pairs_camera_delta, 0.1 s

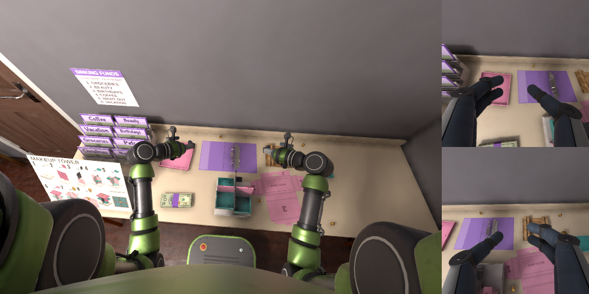R 233 1 813, -1 -26 97, 100 -2 0, 39, tips 0 -29 146, 12 28 147, -12 28 147. L -164 -23 828, 11 -25 96, 99 13 -8, 39, tips 0 29 145, 12 -28 147, -12 -28 147. Base. Camera 1006, 0 -50 -87

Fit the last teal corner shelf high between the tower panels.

R: position x=+2 y=+1 z=+0 rotation rx=+0.1 ry=-0.2 rz=+0.1 grip=-1 thumb thumb_x=+0 thumb_y=+0 thumb_z=+0 index index_x=+0 index_y=+0 index_z=+0 middle middle_x=+0 middle_y=+0 middle_z=+0 | L: position x=+2 y=+0 z=-1 rotation rx=+0.1 ry=-0.2 rz=+0.1 grip=-1 thumb thumb_x=+0 thumb_y=+0 thumb_z=+0 index index_x=+0 index_y=+1 index_z=+0 middle middle_x=+0 middle_y=+1 middle_z=+0 | base forward=+12 left=+30 turn_left=+0.0
